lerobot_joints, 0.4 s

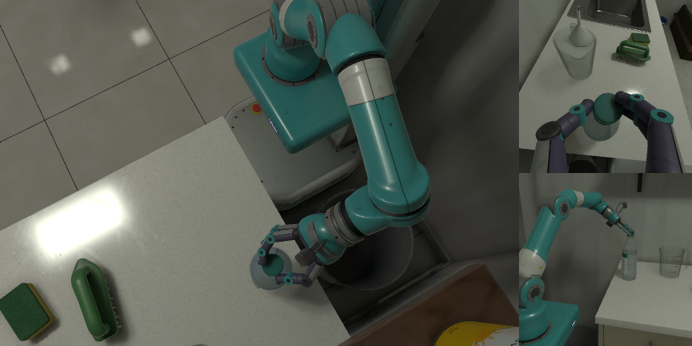R joints -74 29 65 -78 91 133, 357 416 237, 79 -1 -62, 13 -98 18, 27, tips 0 -20 122, 10 17 122, -10 24 123. Torso joints 512. Camera 398 442 955, -13 -22 -97, -87 49 0
{"j1.pos": -74.2, "j2.pos": 28.7, "j3.pos": 64.5, "j4.pos": -78.4, "j5.pos": 90.7, "j6.pos": 133.1, "grip.pos": 25, "thumb_x.pos": 0.0, "thumb_y.pos": -20.4, "thumb_z.pos": 122.3, "index_x.pos": 9.7, "index_y.pos": 17.2, "index_z.pos": 121.9, "middle_x.pos": -9.7, "middle_y.pos": 24.3, "middle_z.pos": 123.4, "t1.pos": 512.0}

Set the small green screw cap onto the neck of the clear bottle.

{"j1.pos": -74.0, "j2.pos": 27.5, "j3.pos": 65.7, "j4.pos": -77.4, "j5.pos": 89.0, "j6.pos": 132.8, "grip.pos": 42, "thumb_x.pos": 0.0, "thumb_y.pos": -30.3, "thumb_z.pos": 122.3, "index_x.pos": 9.7, "index_y.pos": 28.6, "index_z.pos": 123.1, "middle_x.pos": -9.7, "middle_y.pos": 28.8, "middle_z.pos": 123.4, "t1.pos": 512.2}
